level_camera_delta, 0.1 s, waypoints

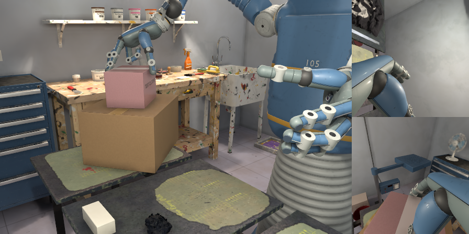R -184 166 1180, -9 90 -42, -98 -1 19, 154, tips 27 -19 195, 42 163 200, 11 164 200, -19 69 90. L 210 135 563, -99 -8 -12, -8 -40 91, 154, tips 26 17 196, 37 -167 199, 7 -168 200, -22 -169 194. Camera 524, 0 30 95, 100 0 0

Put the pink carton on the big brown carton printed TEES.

R500505500501500499500t505483494i503505498m501509498r500499501 L500500500500500500500t500500500
